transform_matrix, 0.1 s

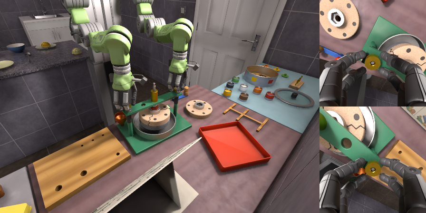R 558 -240 194, 0 0 -100, 60 -80 0, 26, tips 18 -21 146, 18 21 146, -18 21 146, -18 -21 147. L 587 21 194, 0 0 -100, 34 -94 0, 26, tips 18 21 146, 18 -21 147, -18 -21 146, -18 21 147. Base. Camera 1055 -492 590, -61 53 -59, 65 76 1
right matrix: 0.802 0.597 0.002 0.558 0.597 -0.802 0.005 -0.240 0.005 -0.003 -1.000 0.194; gripper: 0.026; thumb: 0.018 -0.021 0.146; index: 0.018 0.021 0.146; middle: -0.018 0.021 0.146; ring: -0.018 -0.021 0.147
left matrix: 0.939 0.344 0.000 0.587 0.344 -0.939 0.002 0.021 0.001 -0.002 -1.000 0.194; gripper: 0.026; thumb: 0.018 0.021 0.146; index: 0.018 -0.021 0.147; middle: -0.018 -0.021 0.146; ring: -0.018 0.021 0.147
base: 0.000 0.000 0.000

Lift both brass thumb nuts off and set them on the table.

right matrix: 0.989 0.150 0.003 0.558 0.150 -0.989 0.003 -0.240 0.003 -0.003 -1.000 0.194
left matrix: 0.990 -0.138 0.002 0.588 -0.138 -0.990 -0.002 0.021 0.003 0.001 -1.000 0.194; thumb: 0.018 0.021 0.147; index: 0.018 -0.022 0.147; middle: -0.018 -0.022 0.147
